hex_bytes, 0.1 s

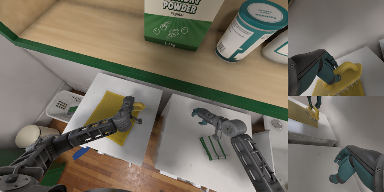R 345 718 154, 0 100 0, -51 0 86, 45, tips 15 17 124, 21 77 126, 4 77 125, -12 76 122. L -78 684 241, 2 98 21, -4 21 -98, 21, tips 16 -30 124, 21 -66 125, 4 -65 125, -13 -64 121. Base. Head 14 66. Camera 819, 0 91 41, 100 0 0

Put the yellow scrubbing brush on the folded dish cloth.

8008008008008008008A0800800800800800800800800800800800800800800800800800800F008008008008008008008008008008008008007DA69B82C800800
